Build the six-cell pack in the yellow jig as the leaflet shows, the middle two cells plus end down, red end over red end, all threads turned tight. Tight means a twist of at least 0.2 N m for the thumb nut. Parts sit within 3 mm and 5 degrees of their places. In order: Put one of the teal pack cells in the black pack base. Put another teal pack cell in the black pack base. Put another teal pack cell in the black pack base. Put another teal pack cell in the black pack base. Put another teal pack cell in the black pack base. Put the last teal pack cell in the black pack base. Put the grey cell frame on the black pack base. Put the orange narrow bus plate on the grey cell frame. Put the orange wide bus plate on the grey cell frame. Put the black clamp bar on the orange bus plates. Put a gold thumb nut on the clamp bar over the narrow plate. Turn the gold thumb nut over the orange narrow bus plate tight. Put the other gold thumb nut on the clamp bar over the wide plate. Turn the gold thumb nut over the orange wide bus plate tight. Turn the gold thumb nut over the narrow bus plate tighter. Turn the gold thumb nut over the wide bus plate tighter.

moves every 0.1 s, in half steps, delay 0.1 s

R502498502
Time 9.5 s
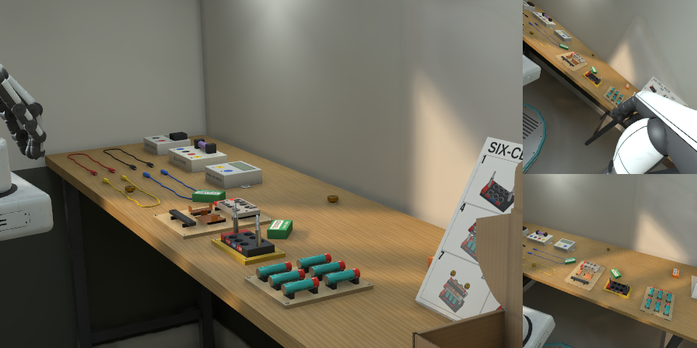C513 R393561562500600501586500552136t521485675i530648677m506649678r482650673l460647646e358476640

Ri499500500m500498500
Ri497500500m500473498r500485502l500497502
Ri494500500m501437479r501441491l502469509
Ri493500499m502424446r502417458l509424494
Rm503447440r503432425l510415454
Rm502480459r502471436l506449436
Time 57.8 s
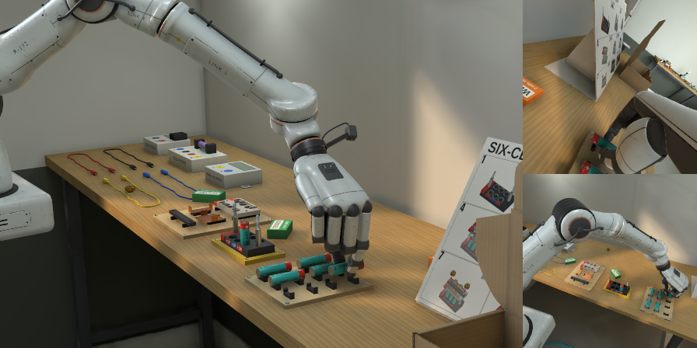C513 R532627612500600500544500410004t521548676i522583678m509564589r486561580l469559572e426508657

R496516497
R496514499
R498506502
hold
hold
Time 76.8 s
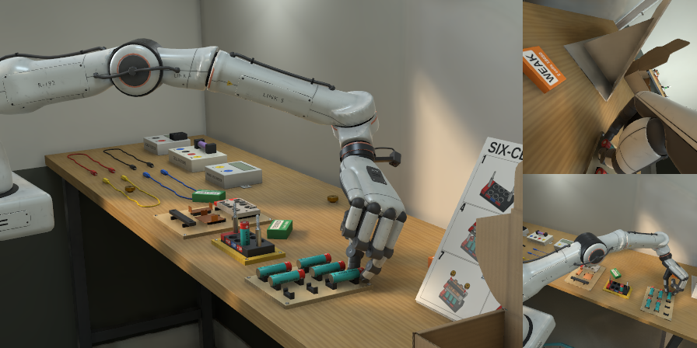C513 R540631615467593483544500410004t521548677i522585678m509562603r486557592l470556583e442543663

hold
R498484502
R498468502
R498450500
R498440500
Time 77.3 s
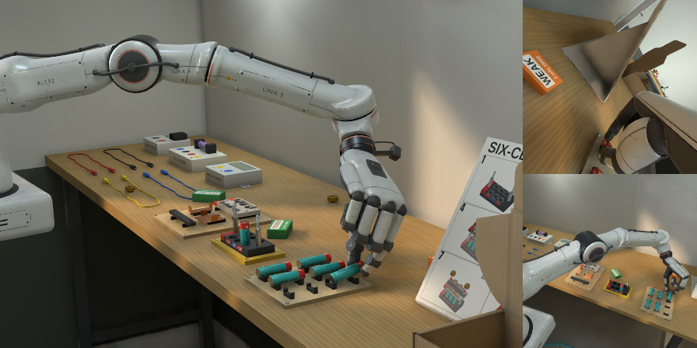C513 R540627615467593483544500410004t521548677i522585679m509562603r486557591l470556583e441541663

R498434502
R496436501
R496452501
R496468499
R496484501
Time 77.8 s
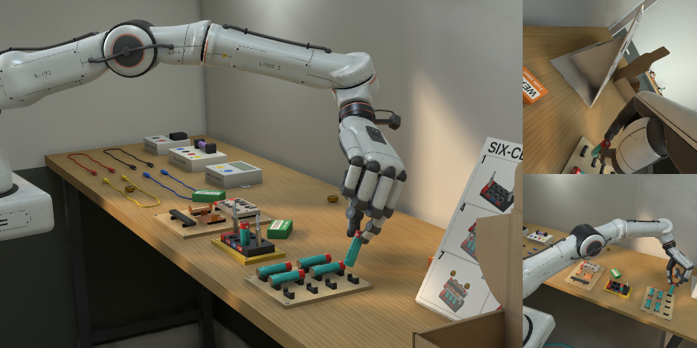C513 R540612615467593483544500410004t521548677i522585679m509562603r486557591l470556583e440534664

hold
hold
hold
hold
R489486512500500498500t501503499i501497499m500500499l500500499
R476474526501500494500t501505498i501495498m500500497r499501497l500501497
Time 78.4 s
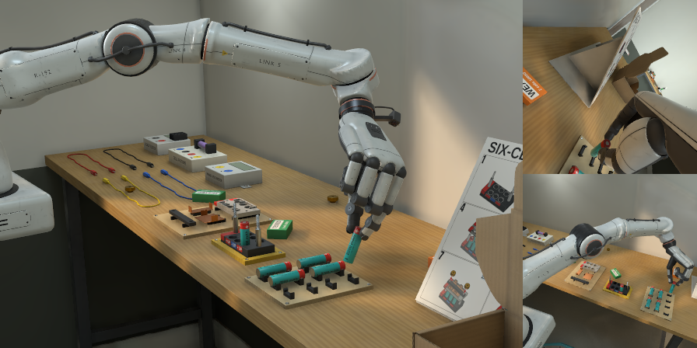C513 R540611615467593483544500410004t521548677i522585679m509562603r486557591l470556583e440533664

R463458541502500490500m500500495r500500496l500500496
R452452551504502489500t500505499i500496499r500500496l500501497
R444450564505502487500i500496499m500500496r500501497l500501497
R436452572505502487500t500506499i500495499m500500497r499501497
R428460581505502487500
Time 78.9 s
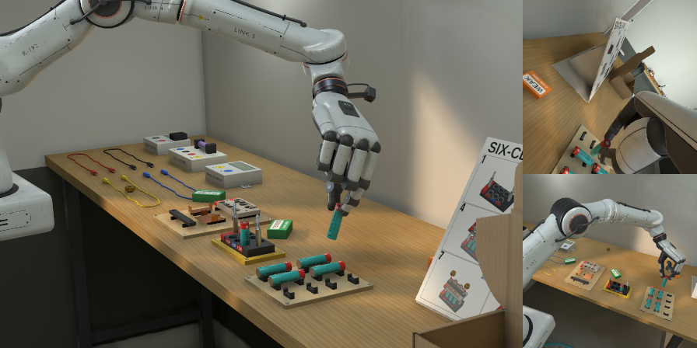C513 R530602627476596486544498410003t522549676i522584678m509563597r486558586l469557578e428508668

R425472582505502487500
R425486582507504487500m500500498r500501499l501500499
R425492584507504487500
R427496585507502487500
R425498586507502487500
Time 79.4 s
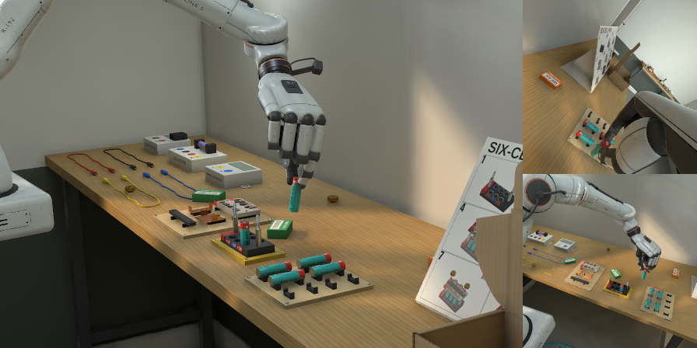C513 R512596649490599490541495409003t521549677i522584678m509563594r486559584l469558576e407487676

R427498583506504489500
R427500583506504489500
R435506574504502489500
R447516558504500493500
R467528538505500497500
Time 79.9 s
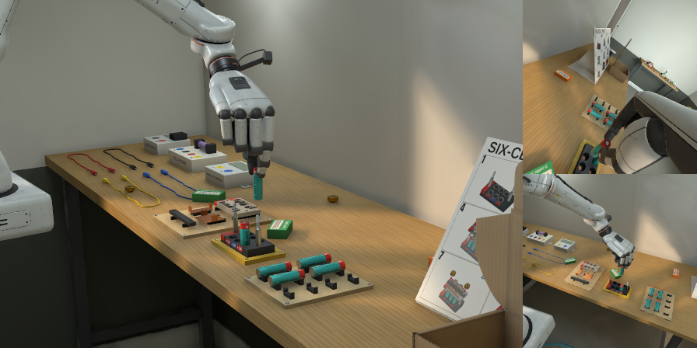C513 R494596672504600494539493408003t521549677i522584678m509563594r486559584l470558576e390478681

R486534518
R495526505t501504499
Ri501496499m500500501
Rr500500501l501500501
R500498498t500504499m500499502
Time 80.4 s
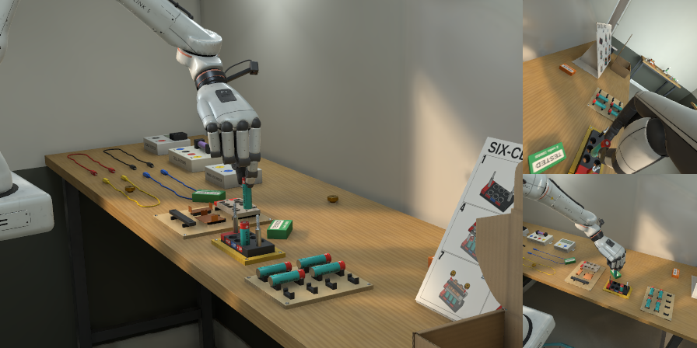C513 R489602677506600496538494408004t522549677i522584678m509563594r486559584l470558576e389478683

Rl500499501
hold
hold
hold
R500500500
hold
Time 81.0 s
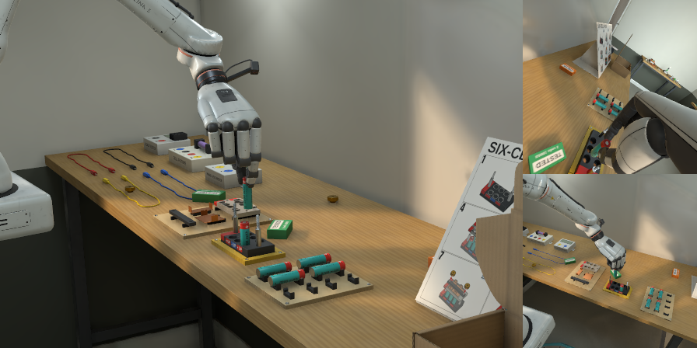C513 R490602677505600496539494408003t522549677i523584678m509562596r486559585l469557577e389478683

hold
hold
R497500495504500499500
R496504491511500498500
R495512487517500497500
R496520489519500498500
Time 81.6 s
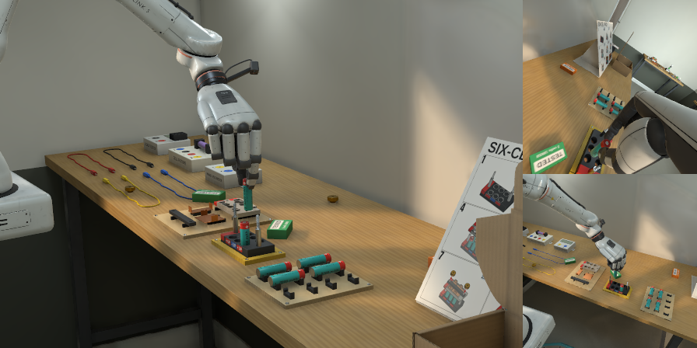C513 R490603677506600500538498408003t522549677i523584678m509562596r486559585l469557577e389477682

R496536491513500499500
R499548496
R498546500
R498534502t501505499i500495498
R498524500m500501499
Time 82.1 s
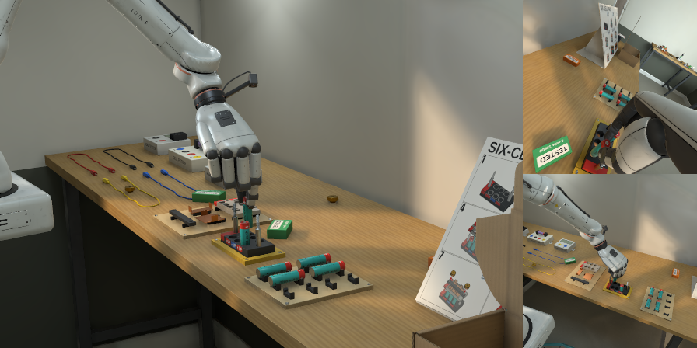C513 R489613675507599509539506408003t521549677i523584678m509562596r486559585l469557577e392479681

R498520500t501504499r500501499l501501499
R498522500i501497499l501500500
R498526500m500500501r499500500
R498518500
Ri500495499r500500501
